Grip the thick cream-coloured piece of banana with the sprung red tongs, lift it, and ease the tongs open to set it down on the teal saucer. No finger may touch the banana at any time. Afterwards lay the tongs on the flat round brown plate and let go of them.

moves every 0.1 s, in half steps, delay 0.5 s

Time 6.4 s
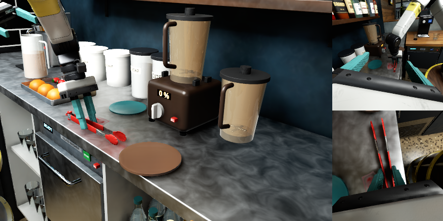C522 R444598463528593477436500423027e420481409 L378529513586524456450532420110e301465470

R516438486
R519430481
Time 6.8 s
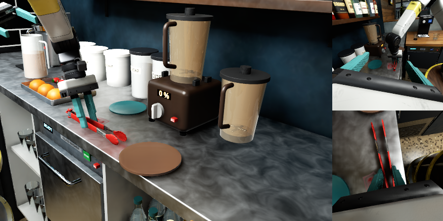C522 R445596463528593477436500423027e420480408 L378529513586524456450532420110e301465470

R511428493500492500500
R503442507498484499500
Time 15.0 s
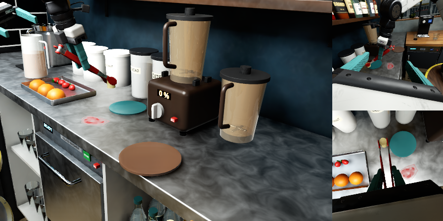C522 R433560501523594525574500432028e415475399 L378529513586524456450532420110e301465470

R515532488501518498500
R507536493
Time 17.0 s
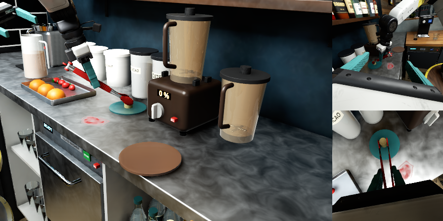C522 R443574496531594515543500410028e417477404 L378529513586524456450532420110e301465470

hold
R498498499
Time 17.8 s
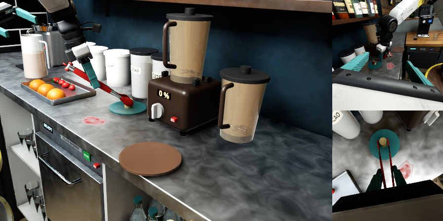C522 R443574496531594514543500409031e417477404 L378529513586524456450532420110e301465470

R486470477501504498500
R482484461501508498500
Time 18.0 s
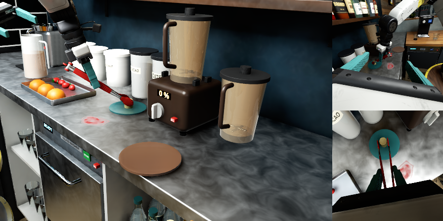C522 R443574496531594514542500409031e417477404 L378529513586524456450532420110e301465470

R481488443501510498500
R482490426500514496500
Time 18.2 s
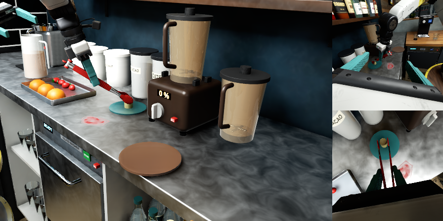C522 R443570496531594514543500410031e417477403 L378529513586524456450532420110e301465470

R489494415500518496500
R506498414501520498500
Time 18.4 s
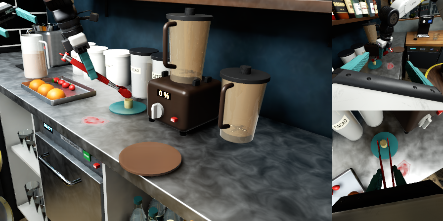C522 R441565494531594514542500409031e414475401 L378529513586524456450532420110e301465470

R527500418501522498500
R551500426500524500500
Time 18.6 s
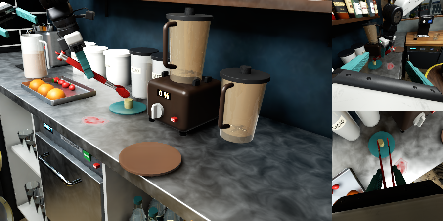C522 R439564489532594514539500408031e410472398 L378529513586524456450532420110e301465470

R570500433500526500500
R581500437500526500500
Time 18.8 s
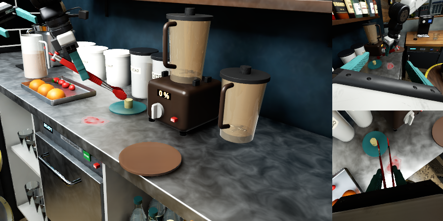C522 R438563481535593512534500406031e403468393 L378529513586524456450532420110e301465470

R586498438498526499500
R587498439498526499500
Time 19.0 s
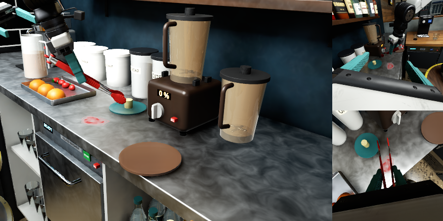C522 R439563472536593510526500403031e395465388 L378529513586524456450532420110e301465470

R587498439499526497500
R586500438500524500500e542514489
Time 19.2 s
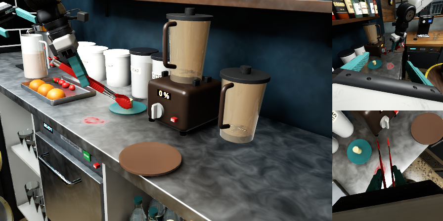C522 R445564465537593507517501401031e390464386 L378529513586524456450532420110e302465471

R582504436500520500500e544516485
R580508432500516500500
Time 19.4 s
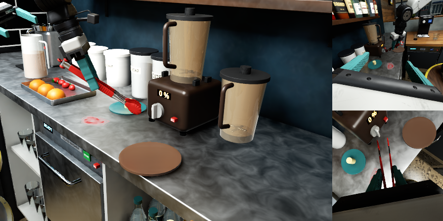C522 R455564458537593503507501400031e391464385 L378529513586524456450532420110e302465471

R574510430501510503500
R569514427502506504500
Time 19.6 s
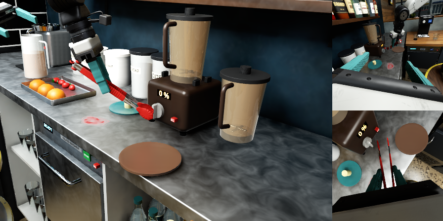C522 R464564452537593499497500400031e394465384 L378529513586524456450532420110e301465470

R566518428501502503500
R558518433501500503500
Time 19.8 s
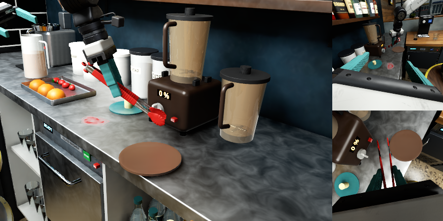C522 R474564445536593496489500401031e398466383 L378529513586524456450532420110e301465470

R551514440501500503500
R541510453501500503500
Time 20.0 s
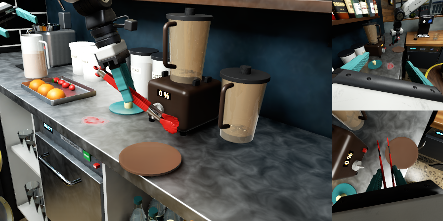C522 R482565438535593494483500401031e402468381 L378529513586524456450532420110e301465470

R528506466
R513502482500500500500
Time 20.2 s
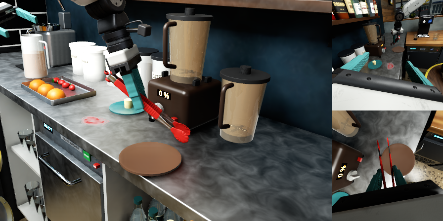C522 R490567430533594494482500402031e406470379 L378529513586524456450532420110e301465470

hold
R498498499
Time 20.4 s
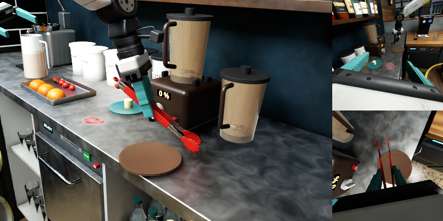C522 R496570423532595495482500402031e409471377 L379529513586524456450532420110e301465470

hold
hold
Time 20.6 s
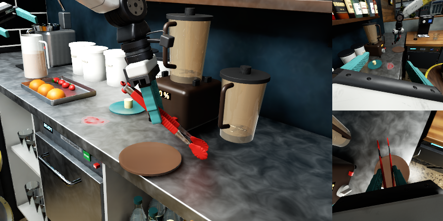C522 R501571418531595495482500402031e412473375 L379529513586524456450532420110e301465470

hold
hold
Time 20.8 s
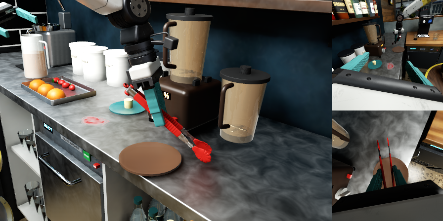C522 R502571417530595495482500402031e413474374 L379529513586524456450532420110e301465470

R496496500
hold
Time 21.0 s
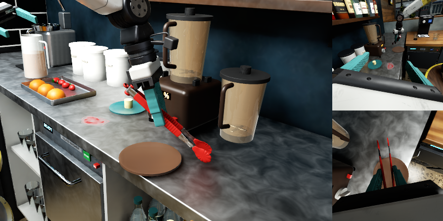C522 R502571417530595495482500402031e413474374 L379529513586524456450532420110e301465470

R497498501
hold
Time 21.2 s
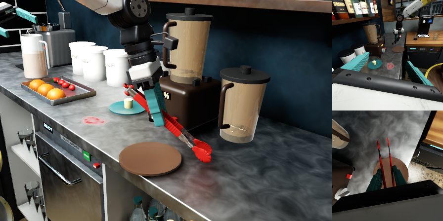C522 R502571417530595495482500402031e413474374 L379529513586524456450532420110e301465470

hold
R497514498
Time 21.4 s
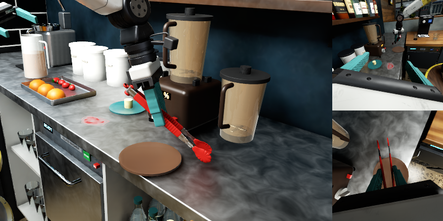C522 R502571417531595495482500402031e413474374 L379529513586524456450532420110e301465470

R493530500
R483546501
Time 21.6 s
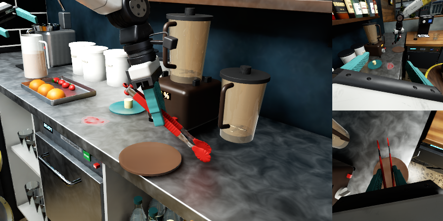C522 R501571417531595495482500402031e413474374 L379529513586524456450532420110e301465470

R472554504
R466558505
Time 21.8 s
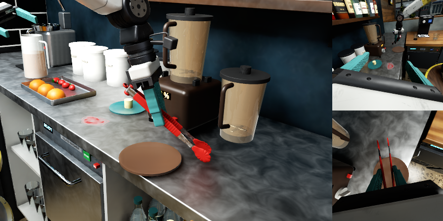C522 R501571417531595495482500402031e413474374 L379529513586524456450532420110e301465470

R467558503
R472552504e519512500
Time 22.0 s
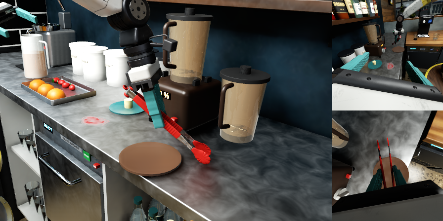C522 R501573417531595495482500402031e413474374 L379529513586524456450532420110e301465470

R480544502e521512501
R487532502
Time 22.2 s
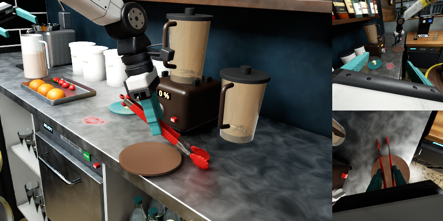C522 R499579417531595495482500402031e414475374 L379529513586524456450532420110e301465470

R490520501
hold
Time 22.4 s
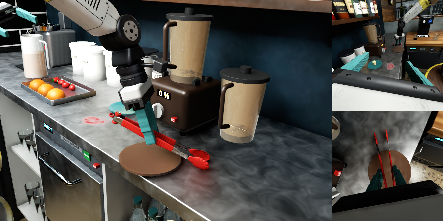C522 R496586418531595495482500402031e415475375 L379529513586524456450532420110e301465470

R497500498
hold
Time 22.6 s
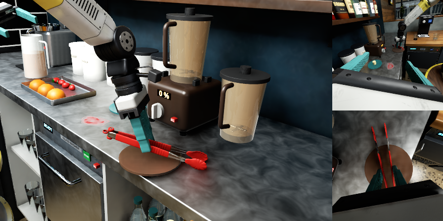C522 R493591419531595495482500402031e417476375 L379529513586524456450532420110e301465470

hold
R498498499500500500540
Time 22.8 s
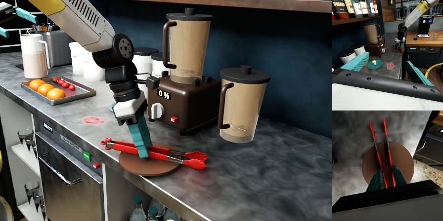C522 R492595419531595495482500402031e418477376 L379529513586524456450532420110e301465470

R498498499500500500540
R498498499500500500540
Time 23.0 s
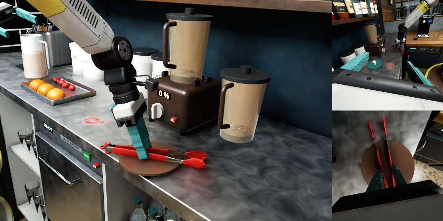C522 R492596419531595495482500402031e418477376 L379529513586524456450532420110e301465470

R498498499500500500540
R498500499500500500522
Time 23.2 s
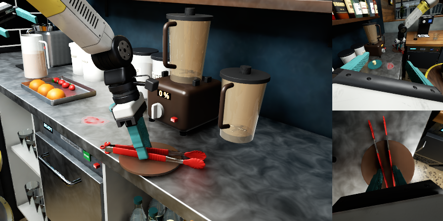C522 R492596419531595495482500402031e418477376 L379529513586524456450532420110e301465470

hold
hold
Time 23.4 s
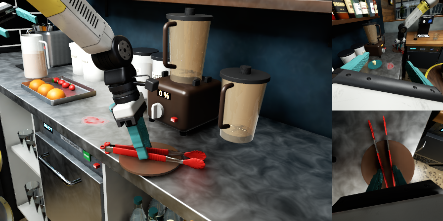C522 R492596419531595495482500402031e418477376 L379529513586524456450532420110e301465470

hold
R497488498
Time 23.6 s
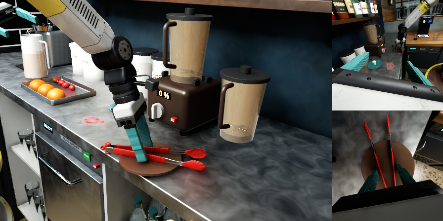C522 R492595419531595495482500402068e418477376 L379529513586524456450532420110e301465470

R497468498
R494444499
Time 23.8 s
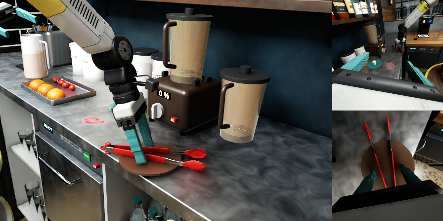C522 R492596419530595495482500402079e419477376 L379529513586524456450532420110e301465470

R490420501
R487404502
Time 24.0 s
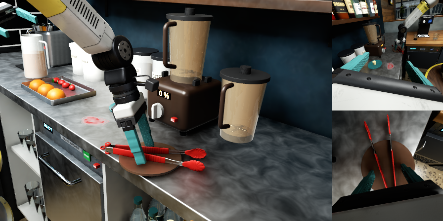C522 R492596419530595495482500402079e419477376 L379529513586524456450532420110e301465470

R485398502
R483408501
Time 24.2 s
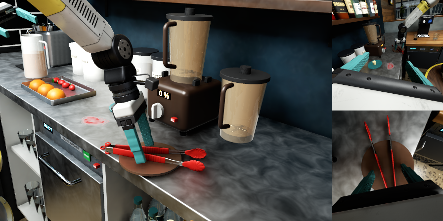C522 R492594419530595495482500402079e418477376 L379529513586524456450532420110e301465470

R485426502
R490452501
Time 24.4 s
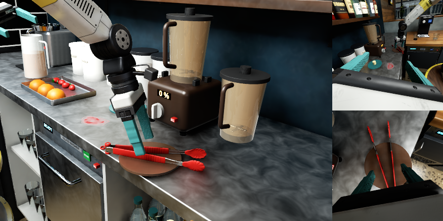C522 R491587419531595495482500402079e415475376 L379529513586524456450532420110e301465470

R494480499
hold
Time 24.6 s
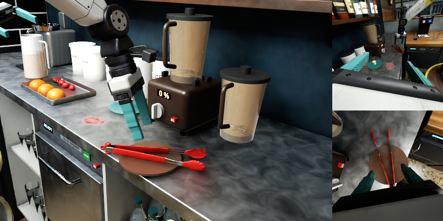C522 R490576419531595495482500402079e408471376 L379529513586524456450532420110e301465470

R499500497
hold
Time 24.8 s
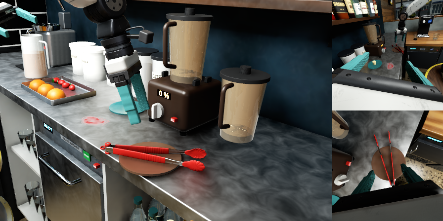C522 R488567419531595495482500402079e401468376 L378529513586524456450532420110e302465470

hold
hold
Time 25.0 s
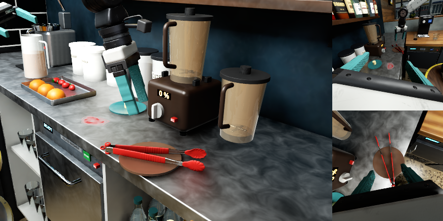C522 R487563420531595495482500402079e398467377 L378529513586524456450532420110e302465470

R499498497
hold
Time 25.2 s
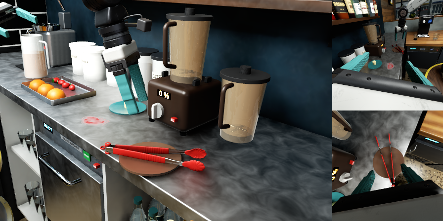C522 R487563420531595495482500402079e398467377 L379529513586524456450532420110e302465470

hold
hold
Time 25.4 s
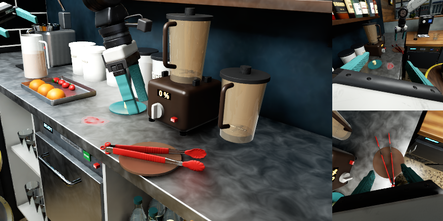C522 R487563420530595495482500402079e398467377 L379529513586524456450532420110e302465470

hold
hold
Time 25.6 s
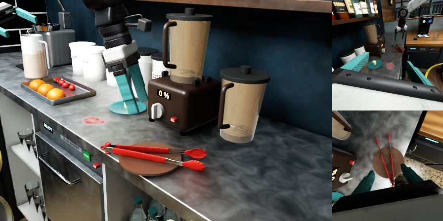C522 R487563420530595495482500402079e398467377 L379529513586524456450532420110e302465470

hold
hold
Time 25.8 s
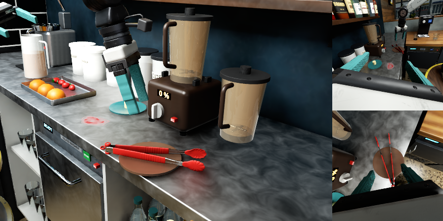C522 R487562419530595495482500402079e398467377 L379529513586524456450532420110e302465470

hold
hold
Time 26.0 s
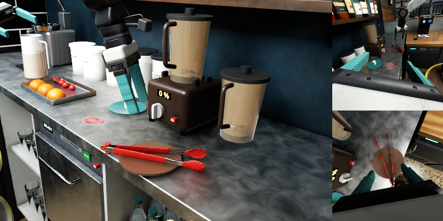C522 R487563419530595495482500402079e398467377 L379529513586524456450532420110e301465470

hold
hold
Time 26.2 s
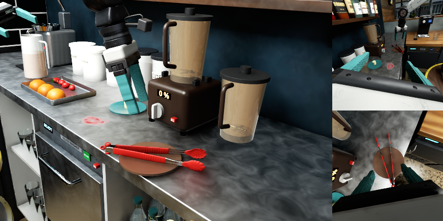C522 R487563419530595495482500402079e398467377 L379529513586524456450532420110e301465470

hold
hold
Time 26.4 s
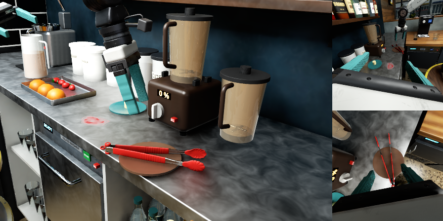C522 R487563419530595495482500402079e398467377 L379529513586524456450532420110e301465470

hold
hold
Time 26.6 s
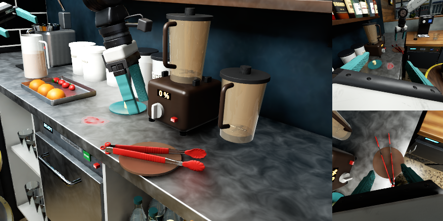C522 R487563419530595495482500402079e398467377 L379529513586524456450532420110e301465470

hold
hold
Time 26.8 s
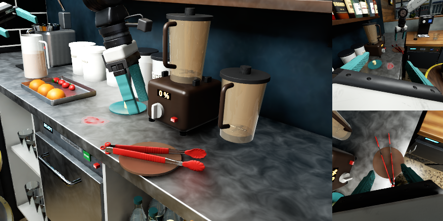C522 R487563419530595495482500402079e398467377 L379529513586524456450532420110e302465470

hold
hold
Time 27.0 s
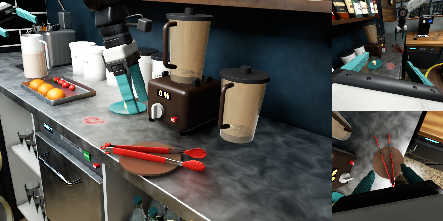C522 R487563419530595495482500402079e398467377 L379529513586524456450532420110e302465470

done
